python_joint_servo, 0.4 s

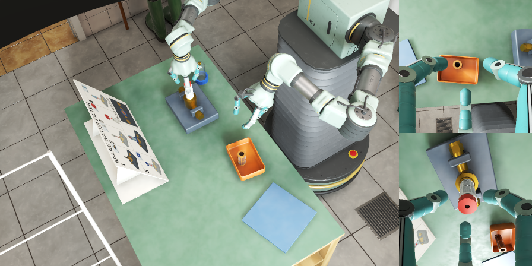R joints 97 17 -90 62 -124 116 56, 617 -118 189, 0 -1 -100, -65 76 -1, 55, tips 0 -36 147, 31 18 147, -31 17 146. L joints 98 43 -82 120 -144 107 -22, 541 173 252, 54 -5 -84, 35 -90 28, 55, tips 0 36 146, 31 -18 147, -31 -18 146. Torso joints 338. Camera 1020 938 1603, -20 -50 -84, -87 49 -9
right.servo_j([1.687, 0.296, -1.574, 1.088, -2.170, 2.024, 0.983])
right.gripper.move(0.055)
right.move_thumb(0.000, -0.036, 0.147)
right.move_index(0.031, 0.018, 0.147)
right.move_middle(-0.031, 0.017, 0.146)
left.servo_j([1.712, 0.759, -1.438, 2.102, -2.507, 1.861, -0.384])
left.gripper.move(0.055)
left.move_thumb(0.000, 0.036, 0.146)
left.move_index(0.031, -0.018, 0.147)
left.move_middle(-0.031, -0.018, 0.146)
torso.move(0.338)

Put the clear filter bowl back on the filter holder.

right.servo_j([1.791, 0.422, -1.637, 1.276, -2.065, 2.026, 0.438])
right.gripper.move(0.056)
right.move_middle(-0.031, 0.018, 0.146)
left.servo_j([1.713, 0.758, -1.439, 2.103, -2.507, 1.862, -0.383])
left.gripper.move(0.056)
left.move_index(0.032, -0.017, 0.146)
left.move_middle(-0.031, -0.018, 0.147)
